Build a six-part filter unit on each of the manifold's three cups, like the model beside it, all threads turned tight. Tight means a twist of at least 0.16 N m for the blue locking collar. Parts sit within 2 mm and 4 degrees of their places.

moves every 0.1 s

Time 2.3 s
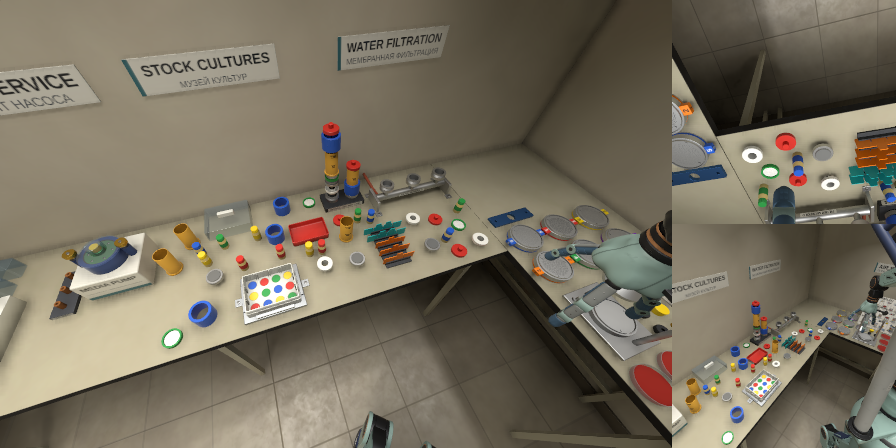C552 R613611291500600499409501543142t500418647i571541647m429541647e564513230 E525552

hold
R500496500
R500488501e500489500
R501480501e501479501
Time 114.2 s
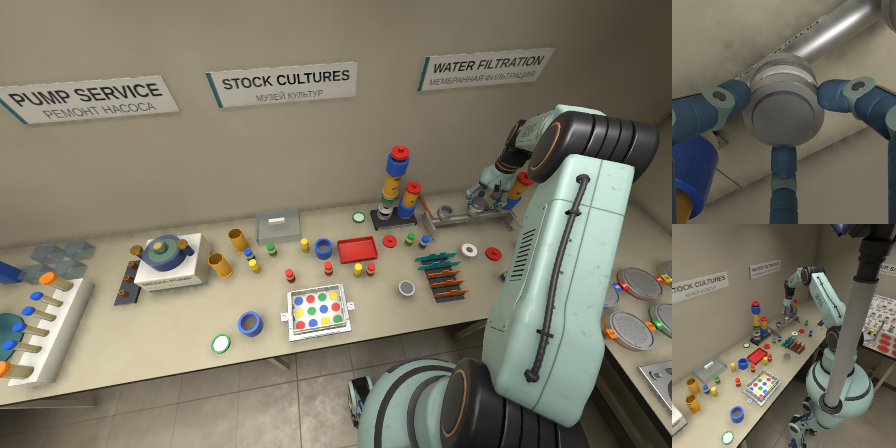C555 R624663384500600500444500583046t500469646i527516647m474515646e588560317 E491554

R500503500
R500502500
hold
hold
Rt500505499i494496498m506496498
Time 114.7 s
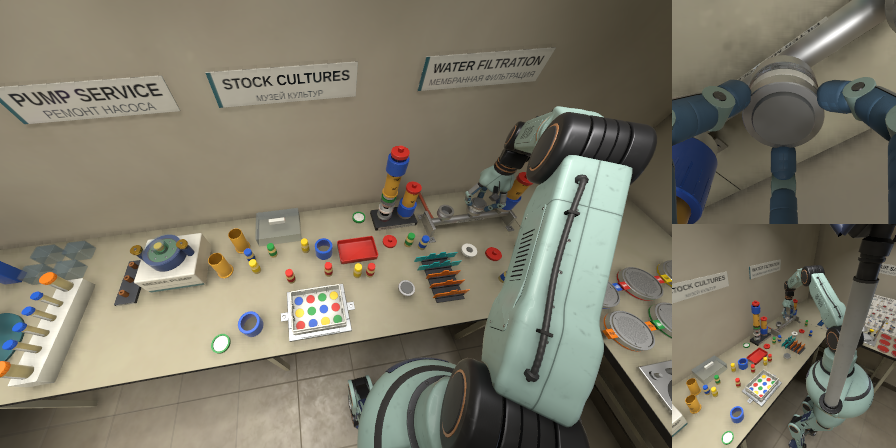C555 R624664384500600500444500583048t500468647i527516647m473516647e588560317 E491554

Rt500499500i500499500m501500500
Rt500498500i502501500m498501500
R500500500t500496500i504502500m497502500
Rt500496500m497502500
Rt500498500
Rt500499500i502501500m498501500
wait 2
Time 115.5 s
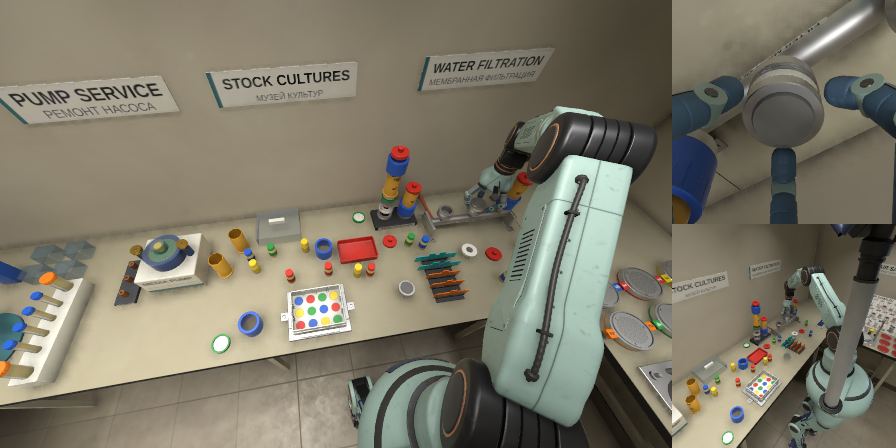C555 R624664384500600500444500583056t500464647i531519647m469518647e588560317 E491554

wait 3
R500496500t500488500i510505500m490506500
R500489500t500478500i518510500m482511500
R500479500m483510500
R499468500
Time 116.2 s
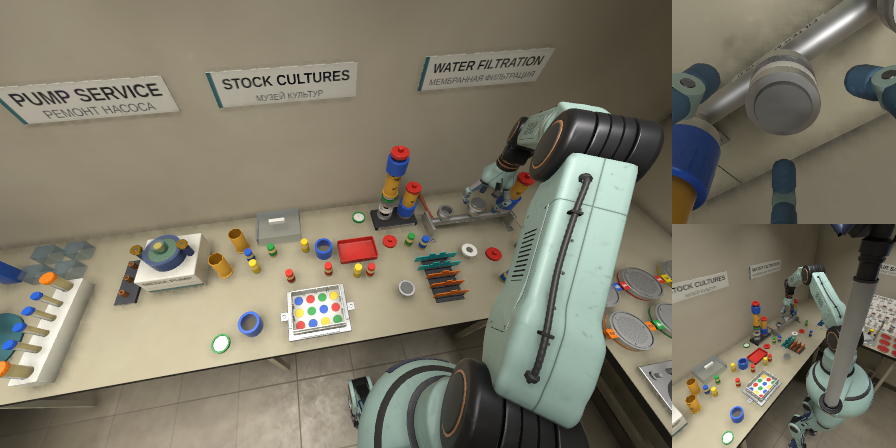C555 R624659384500600500444500583090t500446647i545526647m455526647e587558316 E491554

R498458500
R496450500500501500500
R494446500
R491446500499501500500
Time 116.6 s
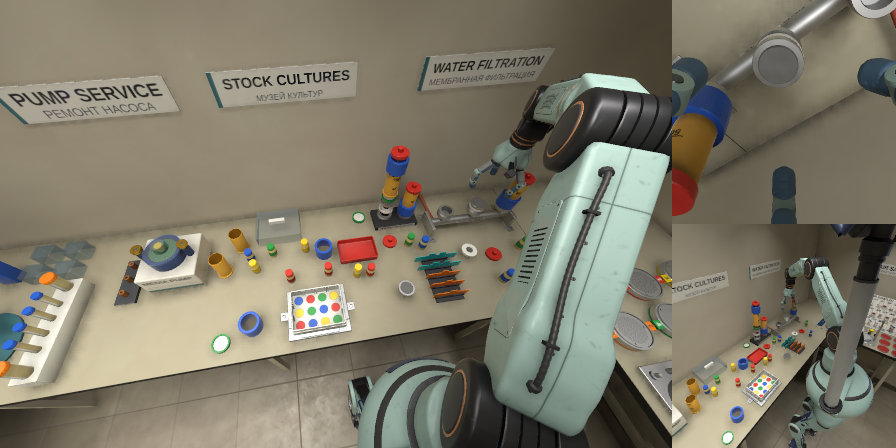C555 R623638384500600501445500584098t500442647i549528647m451528647e584548311 E491554

R487447500499501500500
R482448501500502500500
R477450501
R471453500500502501500
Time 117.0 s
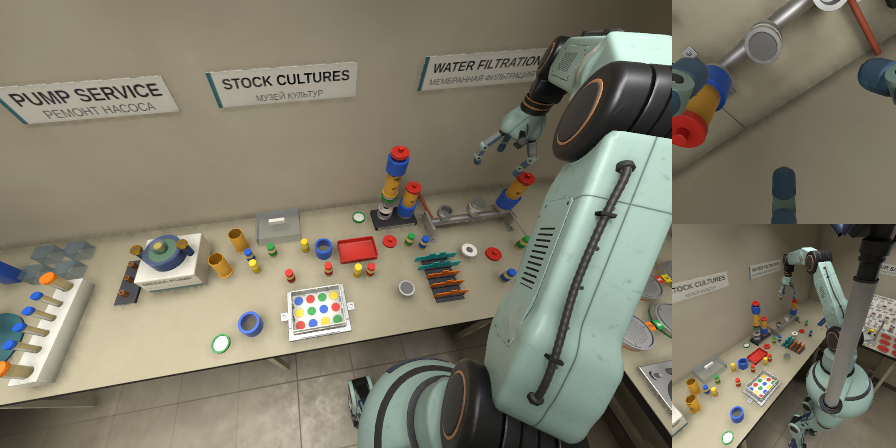C555 R617618385501600501447500585098t500442647i549528647m451529647e578540307 E491554

R465459500
R459465501499502500500
R453474501499502500500
R449483501
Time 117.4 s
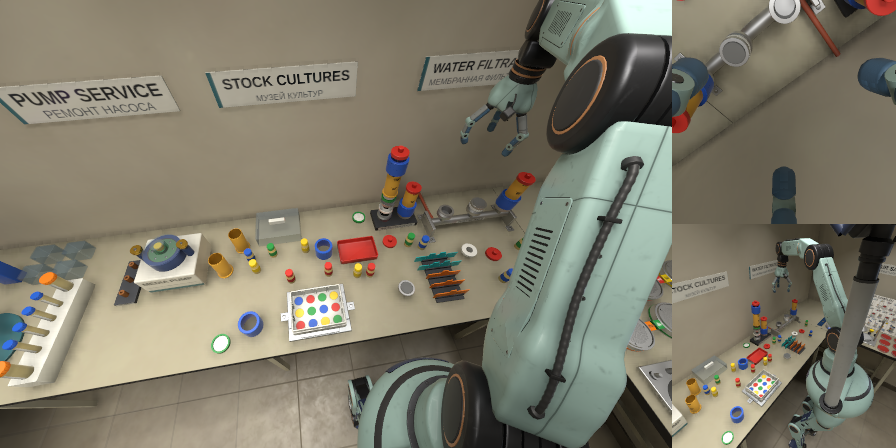C555 R598600385501600500450500587098t500442647i549528647m451529647e569533303 E491554

R446489501500502501500
R445494500
R445498500500502500500
R444501501500502500500
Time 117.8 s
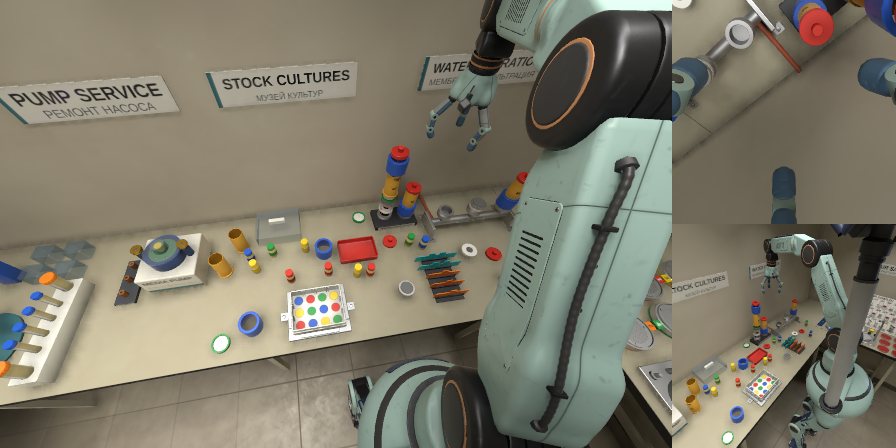C555 R574597385501600501452500588098t500442647i549528647m451529647e559528300 E491554

R444502501500503501500
R445504500
R446506500499502501500
R445510500499502501500
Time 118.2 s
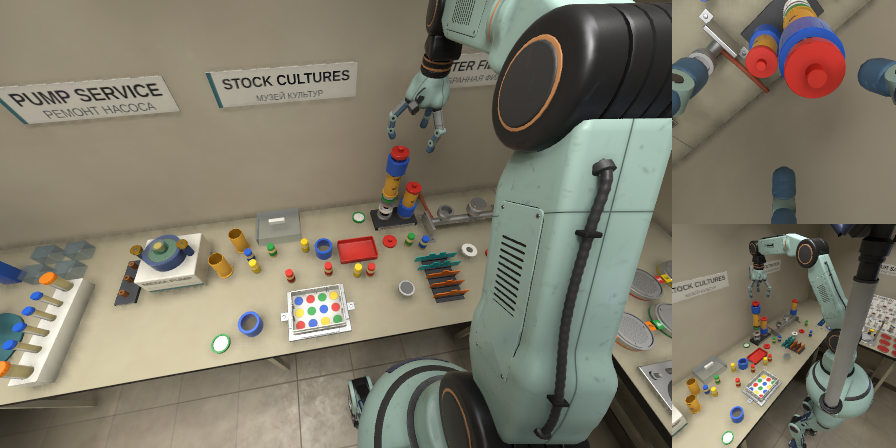C555 R550599385501600500455500589098t500442647i549528647m451529647e550528299 E491554

R448517501500502501500
R453526501500502500500
R462535500500502500500
R473545500500502501500
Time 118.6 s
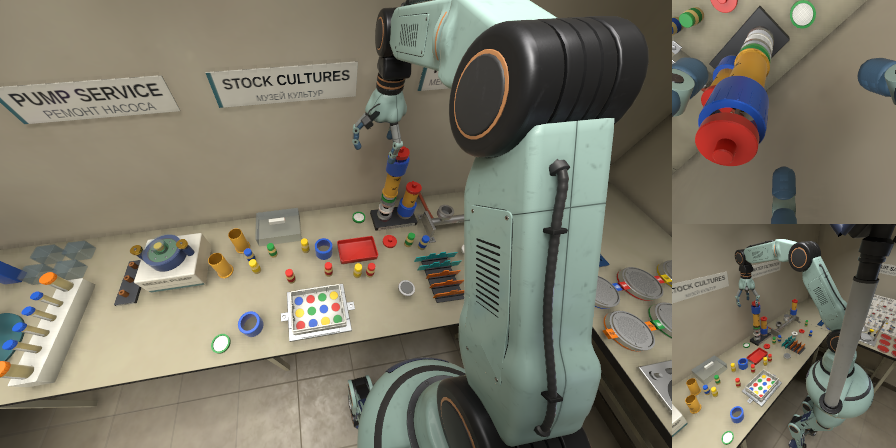C555 R530609386501600500458501591098t500442647i549528647m451529647e542531302 E491554

R482551500500502501500
R487553500500502501500
R490554500501502500500
R493555500501502500500
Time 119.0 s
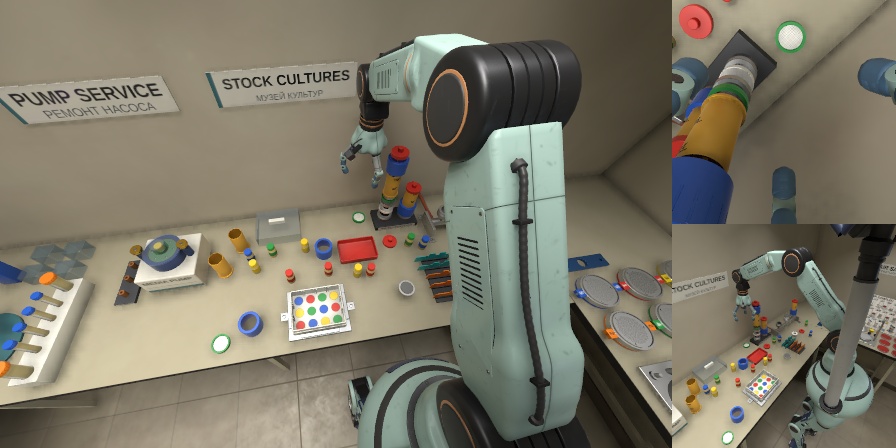C555 R523632386501600500461500592098t500442647i549528647m451529647e539537308 E491554

R494555500
R496555500500501501500
R497555500500502500500
R498555500
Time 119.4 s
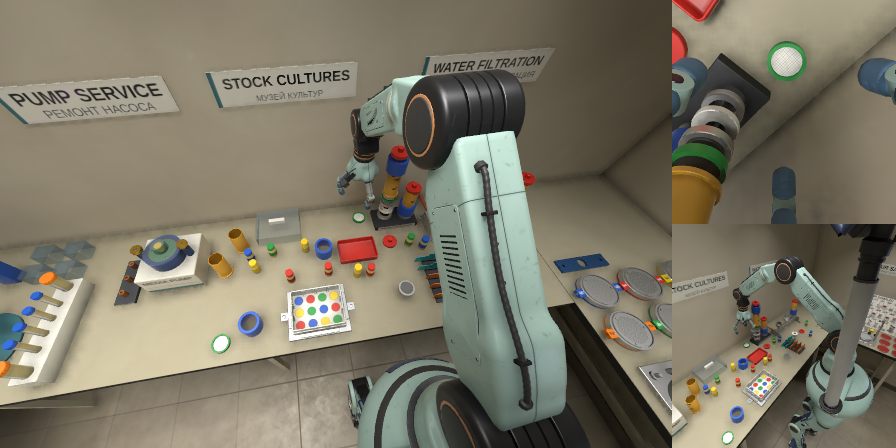C555 R522653386500600500463500593098t500442647i549528647m451529647e536547315 E491554

R498553500501501500500
R499550499
R500543499
R500536500500501500500
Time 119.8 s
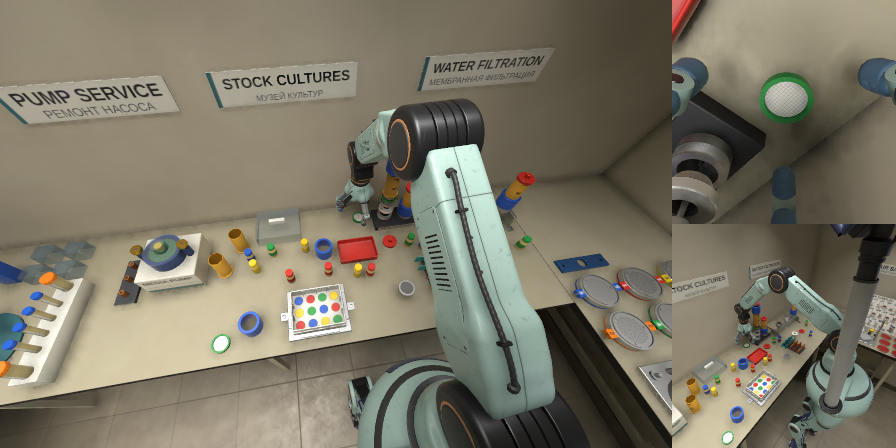C555 R521676386501600500464500593098t500442647i549528647m451529647e534558322 E491554

R500526500
R500516500
R500507500
R500503500
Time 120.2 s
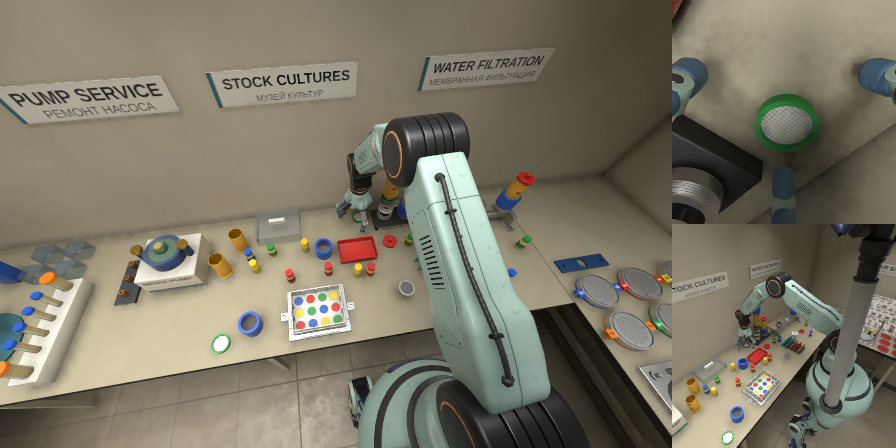C555 R521686386501600500465500594098t500442647i549528647m451529647e534564325 E491554

hold
R500500500
hold
R500502501
R501507503
R501510503
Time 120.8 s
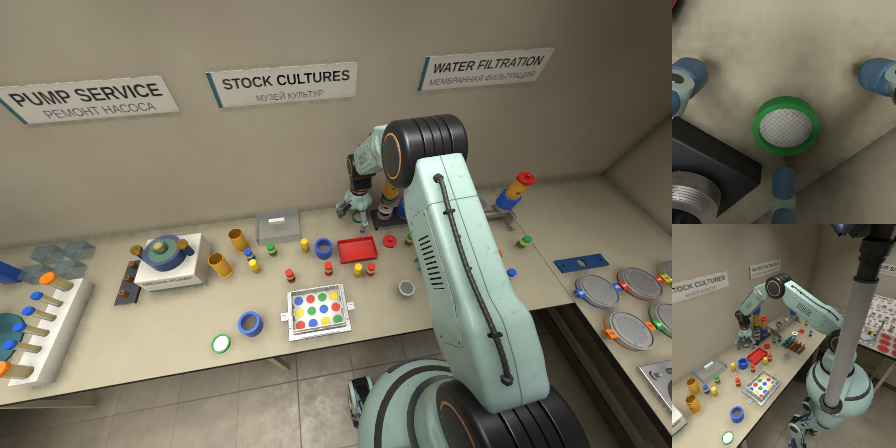C555 R521688387501600500465500594098t500442647i549528647m451529647e534565326 E491554

R501509502
R500507500t500514500i490494500m510494500
R500505500
Ri490494500m510494500
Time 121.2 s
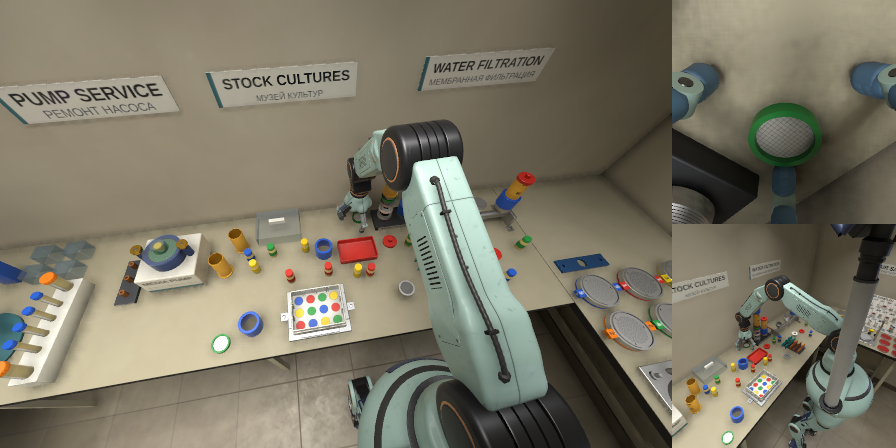C555 R521691387501600500465500594088t500449647i545526647m455526647e534568326 E491554

Rt500511500i490494500m510494500
Rt500511500i490494500m510494500
R500502499500500500500t500512500i489494500m511494500
Rt500512500i489494500m511494500
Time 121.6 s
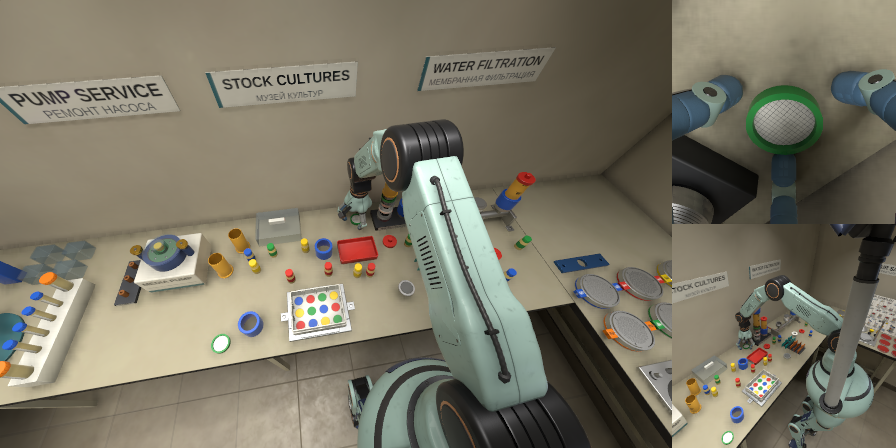C555 R521691387500600500465500594059t500465647i534519647m467519647e534568326 E491554

Rt500505500i489494500m510494500
R500502500t500505500i495497500m505497500
Rt500502499i499499499m502499499
Rt500508497i491496496m509495496
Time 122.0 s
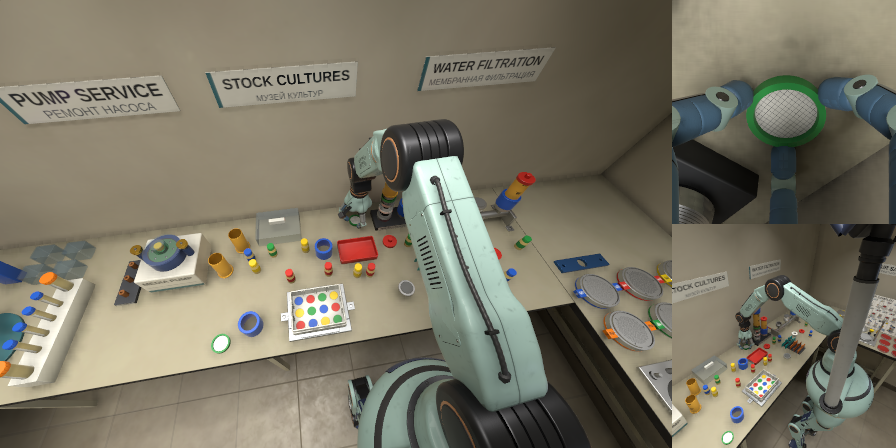C555 R521690387500600500465500594047t500470647i528516647m472515647e534567326 E491554

Rt500514495i483491493m517491493
Rt500517494i478488491m521488491
Ri479488491
Rt500516494
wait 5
R500493500
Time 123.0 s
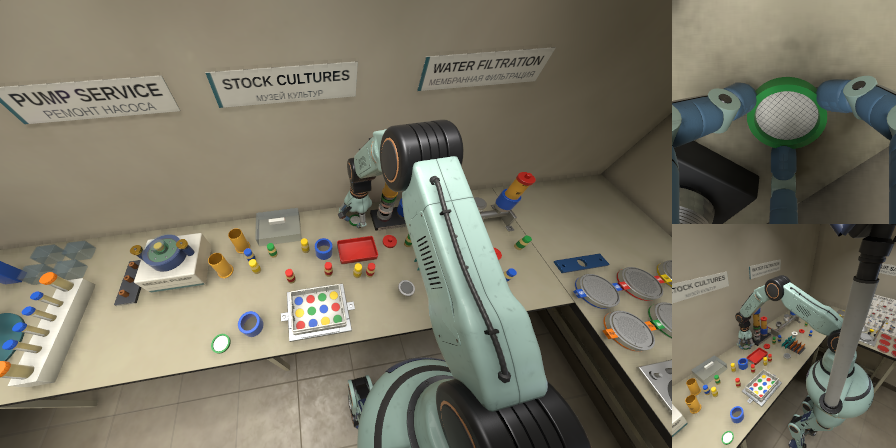C555 R521691387501600500465500594043t500473646i527515646m473515646e534568327 E491554

R500484500
R500472500
R500463500
R500453500
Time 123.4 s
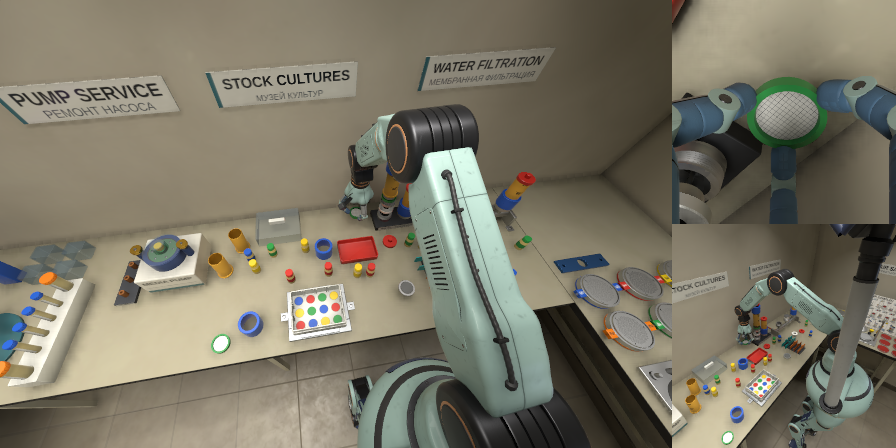C555 R521677387500600501465500594043t500473646i527515646m473515646e534560323 E491554

R500448499
R500445499499499500500
R501445499499498500500
R502444499500498500500
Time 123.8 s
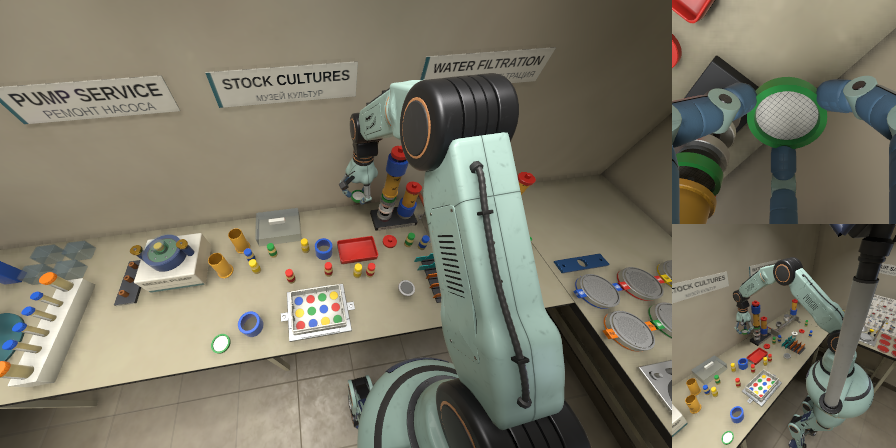C555 R521653387500600500463500593043t500473646i527515646m473515646e536547315 E491554

R503445497500498500500
R504445496
R504446496499498500500
R506446494
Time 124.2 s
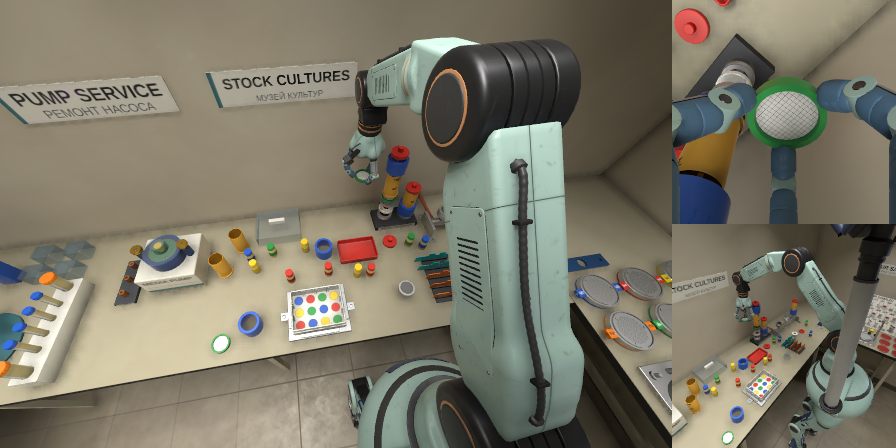C555 R523629385500600500461500592043t500473646i527515646m473515646e539536307 E491554

R509448491500498500500
R513450487500497500500
R518454482499497500500
R526469474499498500500i480489492m521489491
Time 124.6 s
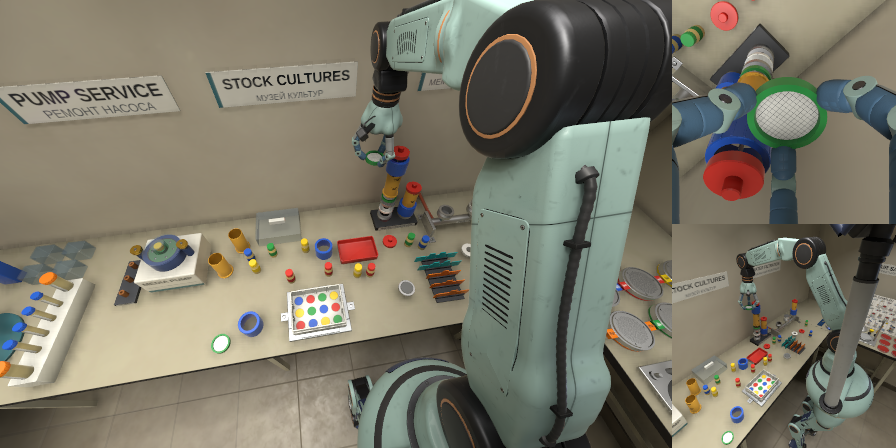C555 R530608378500600500457499590043t500473646i527515646m473515646e543526296 E491554

R534487468500498500500
R542503471500497500500
R547513478499497499500
R550518488499498499500
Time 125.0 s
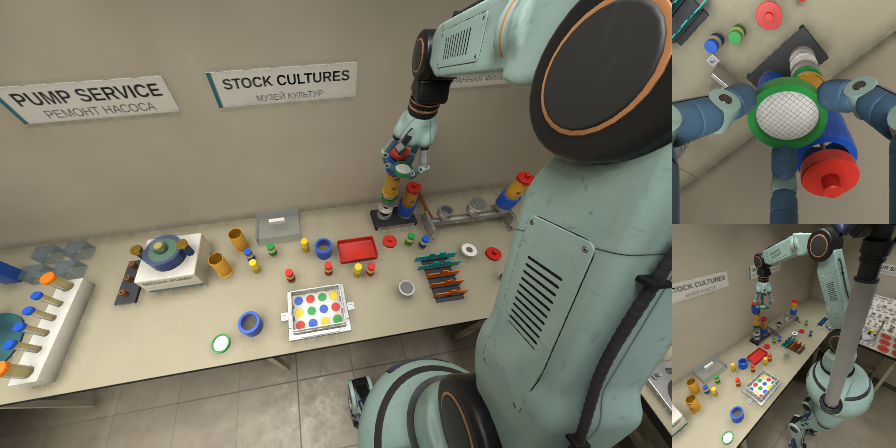C555 R546609367500600501454499589043t500473646i527515646m474515646e549519286 E491554

R551519496500498499500
R552519501500497500500
R552519506
R552518510500498499500
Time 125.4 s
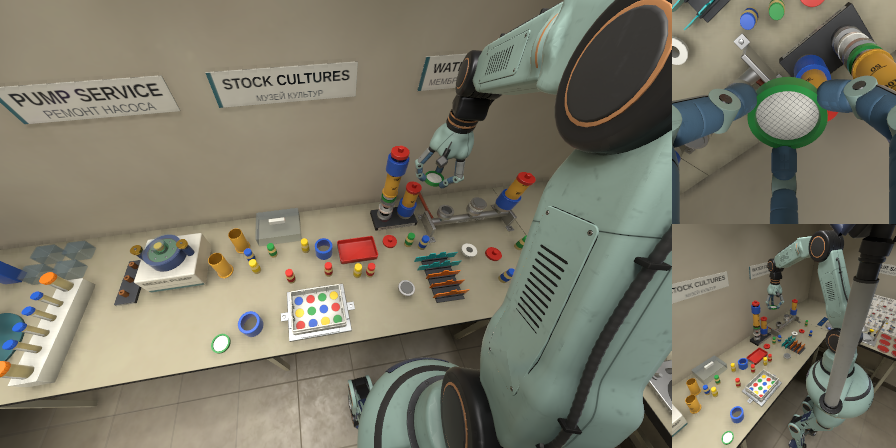C555 R571619367499600500451499587043t500473646i527515646m474515646e556520288 E491554

R552519513500497499500
R550518515
R549518516500498499500
R549519516500498499500
